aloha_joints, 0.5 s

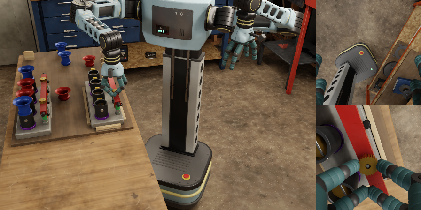R joints 100 28 -100 86 -81 86 131, 516 -103 982, 0 0 -100, -27 96 0, 17, tips 19 -17 130, 19 17 130, -19 4 126, -19 -6 127. L joints 126 83 -95 118 -71 114 9, 355 353 1132, 0 0 -100, 87 -50 0, 112, tips 19 66 131, 19 -66 131, -19 -66 131, -19 66 131. Torso joints 695. Base. Camera 1592 489 1702, -79 -30 -54, -36 93 1
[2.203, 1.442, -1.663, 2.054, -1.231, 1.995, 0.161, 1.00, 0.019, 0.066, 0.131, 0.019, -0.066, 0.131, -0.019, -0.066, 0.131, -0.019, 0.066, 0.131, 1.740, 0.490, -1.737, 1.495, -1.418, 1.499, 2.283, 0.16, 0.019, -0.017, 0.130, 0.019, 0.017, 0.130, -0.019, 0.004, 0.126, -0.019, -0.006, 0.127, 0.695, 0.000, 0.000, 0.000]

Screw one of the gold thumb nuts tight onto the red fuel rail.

[2.203, 1.441, -1.664, 2.053, -1.231, 1.994, 0.160, 1.00, 0.019, 0.066, 0.131, 0.019, -0.066, 0.131, -0.019, -0.066, 0.131, -0.019, 0.066, 0.131, 1.755, 0.522, -1.756, 1.511, -1.405, 1.493, 2.939, 0.30, 0.019, -0.027, 0.131, 0.019, 0.026, 0.131, -0.019, 0.019, 0.129, -0.019, -0.020, 0.129, 0.695, 0.000, 0.000, 0.000]
